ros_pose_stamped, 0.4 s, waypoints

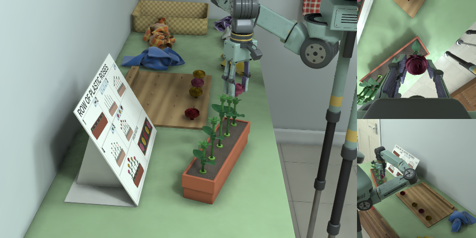R 508 250 198, 0 0 -100, -80 -60 0, 46. Base. Camera 603 1711 806, 5 -89 -44, -100 -7 3
pose: {position: {x: 0.5079, y: 0.2503, z: 0.1980}, orientation: {x: -0.894, y: 0.448, z: -0.001, w: 0.001}}
gripper: {position: 0.0465}
base: {forward: 0.0000, left: 0.0000, turn_left: 0.000}

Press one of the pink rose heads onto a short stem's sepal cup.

pose: {position: {x: 0.5077, y: 0.2506, z: 0.1922}, orientation: {x: -0.894, y: 0.448, z: 0.000, w: 0.001}}
gripper: {position: 0.0369}
base: {forward: -0.0001, left: 0.0000, turn_left: 0.000}
